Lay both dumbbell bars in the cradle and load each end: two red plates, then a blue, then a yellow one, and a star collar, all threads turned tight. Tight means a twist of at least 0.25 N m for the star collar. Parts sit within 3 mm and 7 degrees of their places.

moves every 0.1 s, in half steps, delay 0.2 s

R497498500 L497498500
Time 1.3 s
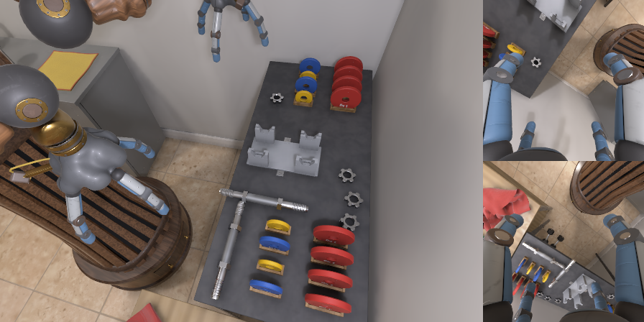C557 R419627316500600500541500591195t500390679i609500679m500609679r391500679e339561249 L480623446500600500459500409196t500610679i610500679m500390679r390500679e409558371

hold
L503496500
L511490504500502497500
L520484504503502495500e504502507
L525478504505502493500e502504511
L531474505505504493500e506504513
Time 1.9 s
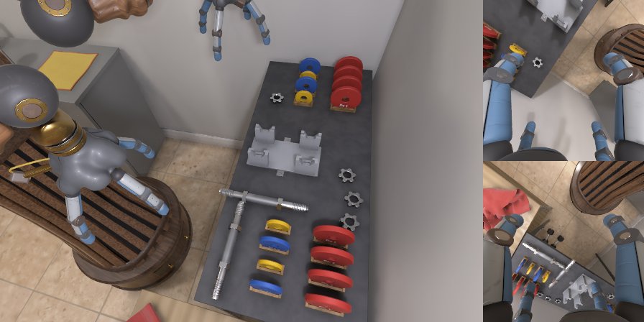C557 R419627316500600500541500591195t500390679i609500679m500609679r391500679e339561249 L482621447501600500458501409196t500610679i610500679m500390679r390500679e409558371

L539468505503506492500e512504516
L545464506505506490500e512504519
L549460505506506489500e509504519
L552456502508506488500e509504522
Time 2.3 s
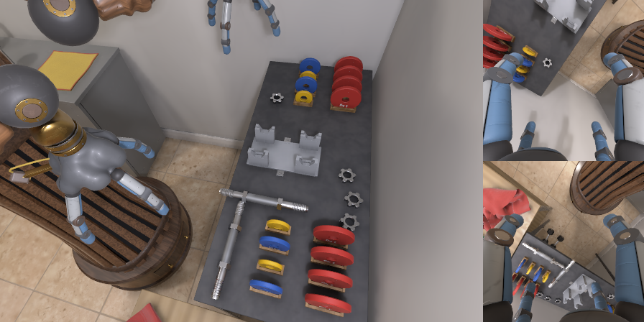C557 R419627316500600500541500591195t500390679i609500679m500609679r391500679e339561249 L490616448506600504455506411196t500610679i610500679m500390679r390500679e410559374

L555452497508508488500e509506522
L557450492508510488500e508506525
L556452491508510488500e507508526
L555452487509512486500e507508526
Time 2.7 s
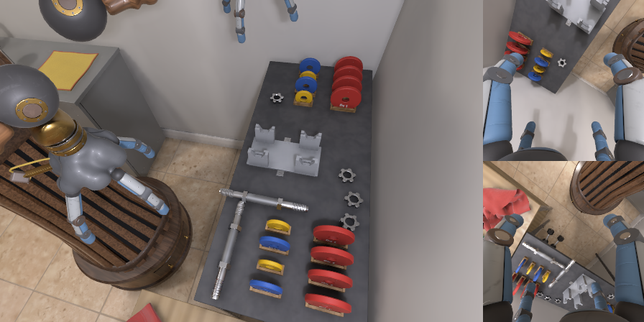C557 R419627316500600500541500591195t500390679i609500679m500609679r391500679e339561249 L503606448514599509451515414196t500610679i610500679m500390679r390500679e412560378

L554452479509512486500e505510527
L551454474508514488500e504510529
L547458469509514489500e505508530
L543462465508514491500e504510529
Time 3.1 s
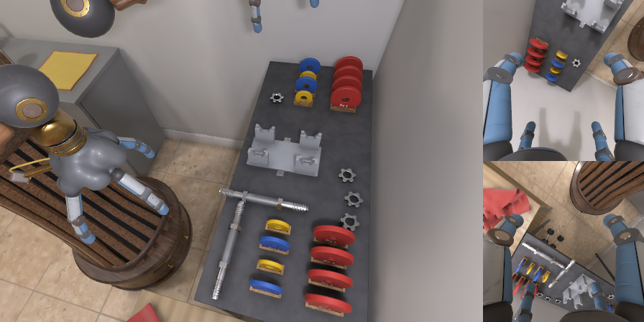C557 R419627316500600500541500591195t500390679i609500679m500609679r391500679e339561249 L516596444523596514446524420196t500610679i610500679m500390679r390500679e414562384

L538466461508516491500e501510528
L534472457509516492500e500510527
L527480452508516493500e498510525
L522486452506516495500e498510525
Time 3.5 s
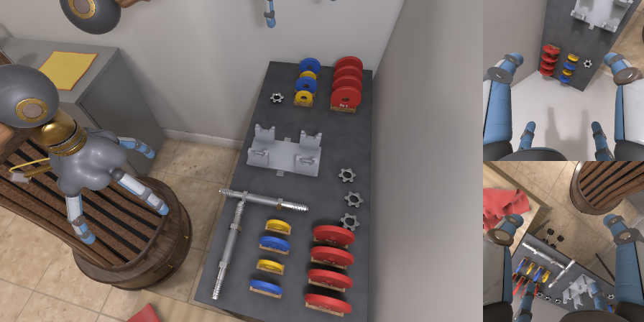C557 R419627316500600500541500591195t500390679i609500679m500609679r391500679e339561249 L526588436530594517439533428196t500610679i610500679m500390679r390500679e414564391

L517490450507516496500e498508525
L512498450506514498500e497508524
L506502449504514499500e497508521
L503506452504514499500e496508520
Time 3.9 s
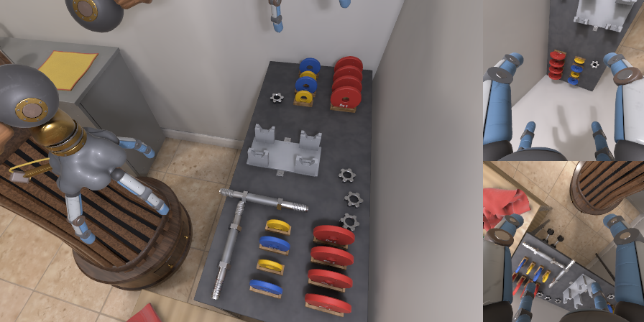C557 R419627316500600500541500591195t500390679i609500679m500609679r391500679e339561249 L531586425535592519432539438196t500610679i610500679m500390679r390500679e414566396

L499510453506514500500e496506517
L496512456504512502500e496506517
L494514460503510500500e496506514
L492514464503510500500e496504511
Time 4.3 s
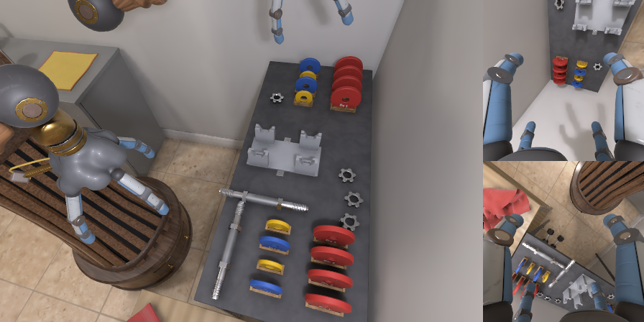C557 R419627316500600500541500591195t500390679i609500679m500609679r391500679e339561249 L532588415536591520426541447196t500610679i610500679m500390679r390500679e412569401

L491514468503510503500e498502510
L490514474503508503500e499502508
L491512478501506502500e501502507
L493508483e501500504
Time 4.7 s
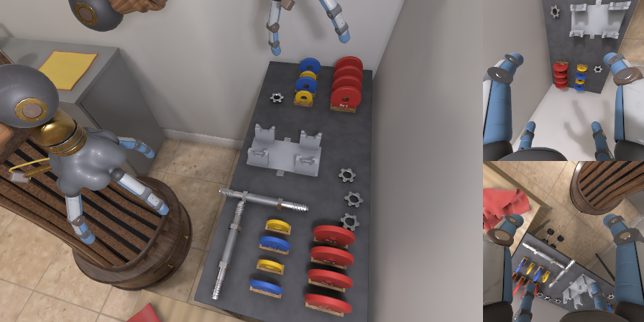C557 R419627316500600500541500591195t500390679i609500679m500609679r391500679e339561249 L531591407536591520422541453196t500610679i610500679m500390679r390500679e410570404

L494504490500502500500e503498503
L496500495500502500500
hold
L497498500
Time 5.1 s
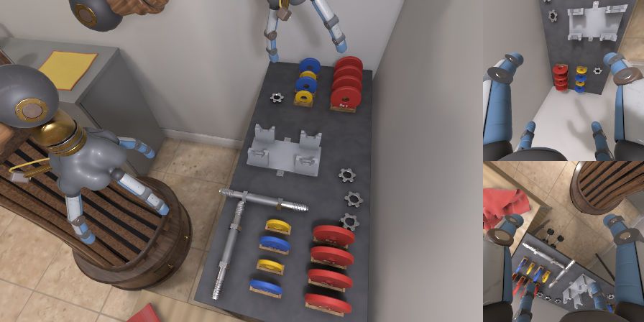C557 R419627316500600500541500591195t500390679i609500679m500609679r391500679e339561249 L530593404536591520420541456196t500610679i610500679m500390679r390500679e409571405

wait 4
L496496501
L494494500
L496496501
L496498501
hold
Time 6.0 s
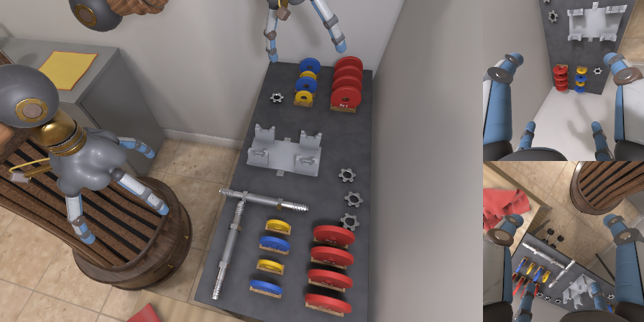C557 R419627316500600500541500591195t500390679i609500679m500609679r391500679e339561249 L530593404536591519420541456196t500610679i610500679m500390679r390500679e409571405

hold
L496500498
L496504493498502501500
L491512481497504503500e505498503
L486522469497504505500e504502510
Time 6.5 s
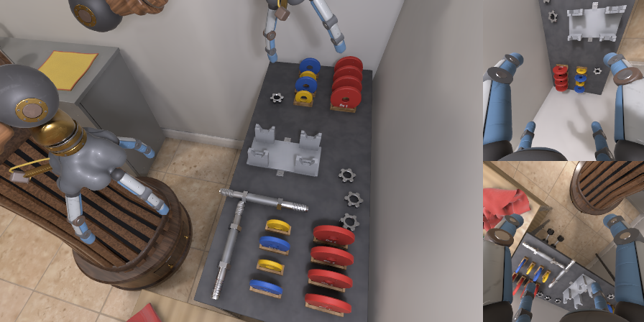C557 R419627316500600500541500591195t500390679i609500679m500609679r391500679e339561249 L529593403536591519420541456196t500610679i610500679m500390679r390500679e409571405

L481534458495506507500e501504513
L474546449494508508500e496504514
L465556442491508511500e493504517
L454564439491508514500e493506519
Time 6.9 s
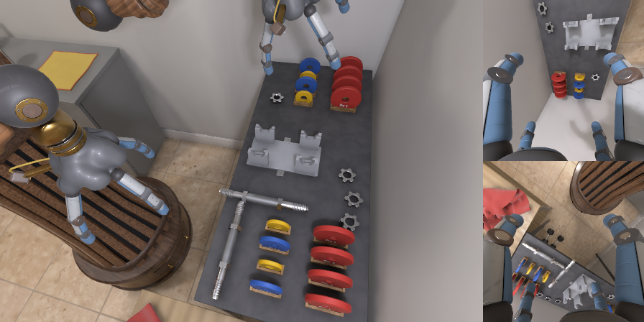C557 R419627316500600500541500591195t500390679i609500679m500609679r391500679e339561249 L526600396533593515417536458196t500610679i610500679m500390679r390500679e409572407

L446568436490508516500e493508519
L437574438490508519500e490508519
L432574440490508519500e489506518
L427572447490506519500e489506518
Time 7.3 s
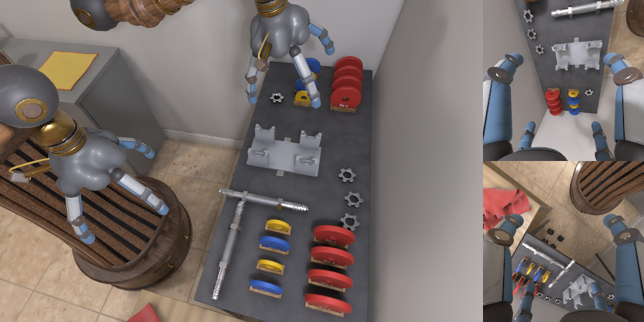C557 R419627316500600500541500591195t500390679i609500679m500609679r391500679e339561249 L514617380521597507411522461196t500610679i610500679m500390679r390500679e405575412

L427566453492504521500e490506516
L429560461493504519500e492506512
L438548469495504515500e495504510
L449538475496502514500e498502507
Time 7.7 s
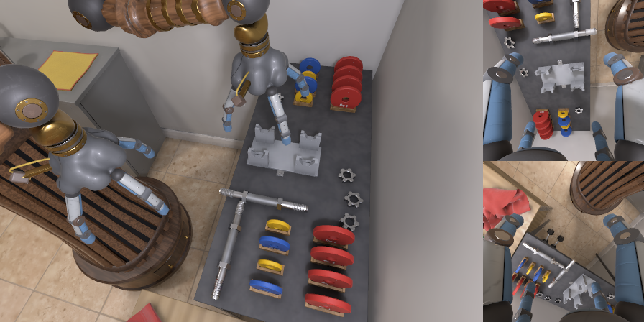C557 R419627316500600500541500591195t500390679i609500679m500609679r391500679e339561249 L500630370509600503407509464196t500610679i610500679m500390679r390500679e402576415

L463526485498500510500e501500504
L481512493497500505500
L493502498
hold
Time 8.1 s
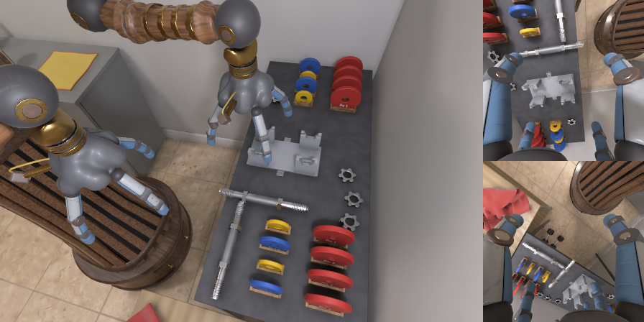C557 R419627316500600500541500591195t500390679i609500679m500609679r391500679e339561249 L490638366501600501407501465196t500610679i610500679m500390679r390500679e400578417

hold
hold
R501498502
R507496499500504497500
R517492495499510496500
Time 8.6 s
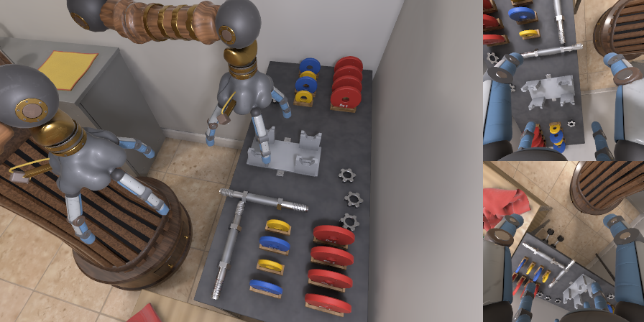C557 R419627316500600500541500591195t500390679i609500679m500609679r391500679e339561249 L490638365500600500407500465196t500610679i610500679m500390679r390500679e399578417

R526486493500514494500
R533482492502516493500
R540480488501520492500e510506515
R548478485501524492500e513508521
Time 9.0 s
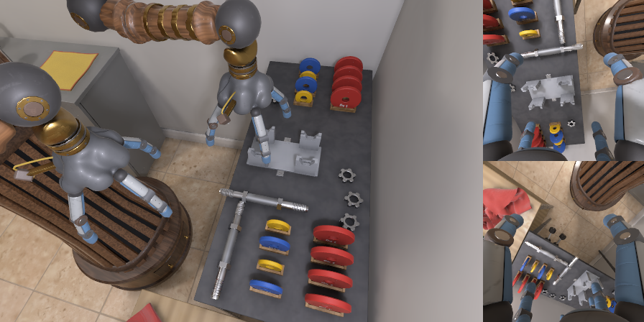C557 R423626315502600500547499588195t500390679i609500679m500609679r391500679e340561250 L490638365500600500407500465196t500610679i610500679m500390679r390500679e399578417

R552476481502528490500e513508521
R555472478502532490500e513508521
R557472474502534487500e514508522
R557470468502538487500e513510523
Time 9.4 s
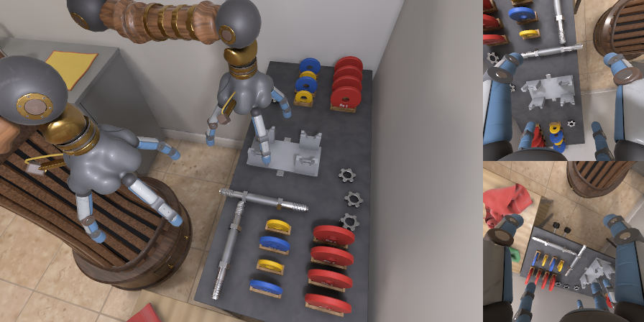C557 R434621312508600500561495579195t500390679i609500679m500609679r391500679e342563254 L490638365500600500406500465196t500610679i610500679m500390679r390500679e399578417

R558472463504542489500e512510526
R555472457505544490500e511510528 L496498501
R548474452506546489500e509512529
R544480448506548489500e508512527
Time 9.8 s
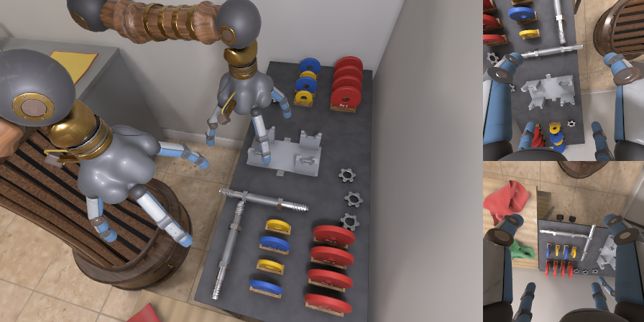C557 R447615305515599499581488558195t500390679i609500679m500609679r391500679e345565259 L490638366500600500406500465196t500610679i610500679m500390679r390500679e399578417

R538484443506550492500e509512529
R529488440508552493500e508512530
R522496438509552495500e505512530
R514502434507552496500e505512530
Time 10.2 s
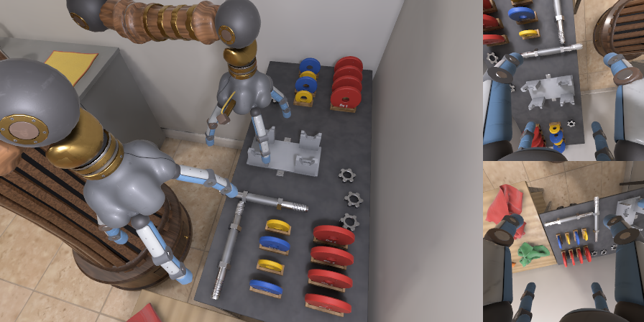C557 R458611293520598498595481524195t500390679i609500679m500609679r391500679e347568265 L490638366500600500407500465196t500610679i610500679m500390679r390500679e399578417

R506510434507554499500e504512531
R499516435508552501500e502512530
R490522437507552502500e500512527
R480528438507550502500e498510525
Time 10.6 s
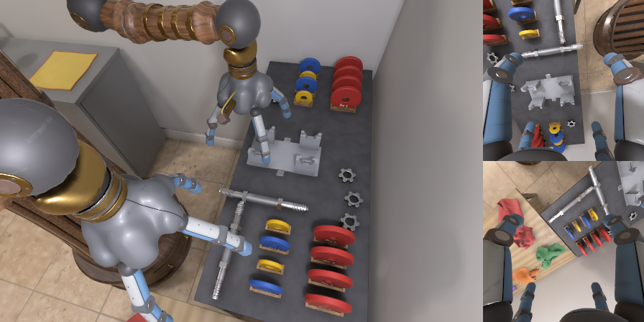C557 R462611279520598497596479483195t500390679i609500679m500609679r391500679e347571272 L490638366500600500407500465196t500610679i610500679m500390679r390500679e399578417

R473532442507548505500e496510525
R468536445505546506500e497508524
R463540452507544508500e497508521
R462540456507542508500e496508520
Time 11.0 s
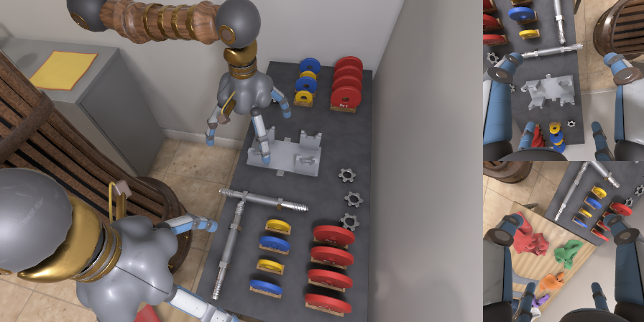C557 R459617265516599497584484447195t500390679i609500679m500609679r391500679e346574278 L490638366500600500407500465196t500610679i610500679m500390679r390500679e399578417

R457540460504540507500e496508517
R457538463502536509500e496506514
R458538470504532507500e498504513
R460534476504528507500e499504511
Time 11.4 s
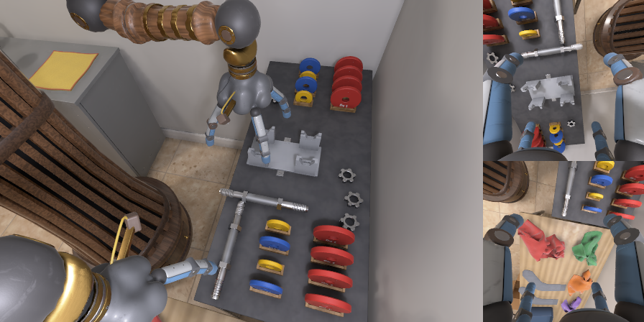C557 R450627255510600498563492423195t500390679i609500679m500609679r391500679e344576283 L490638366500600500406500465196t500610679i610500679m500390679r390500679e399578417

R463530479501524507500e499502508
R467526484501520507500e500502506
R473520487502516506500e501500504
R479514492501512504500
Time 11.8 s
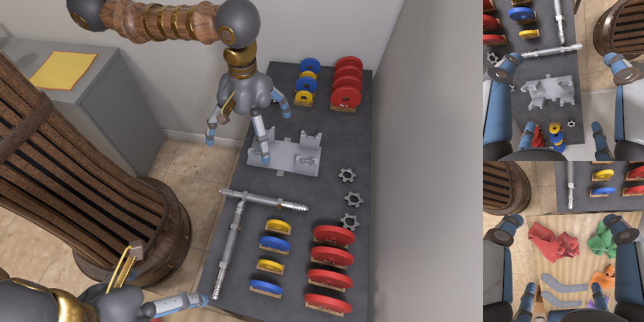C557 R442635249503600499544498410195t500390679i609500679m500609679r391500679e342578286 L490638366500600500407500465196t500610679i610500679m500390679r390500679e399578417

R485508495500508503500
R490504498
hold
hold
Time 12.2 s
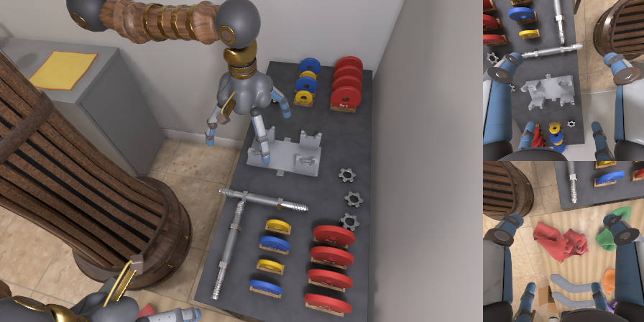C557 R437638247500600500535500406195t500390679i609500679m500609679r391500679e341578287 L490638366500600500406500465196t500610679i610500679m500390679r390500679e399578417

hold
hold
hold
R496496501
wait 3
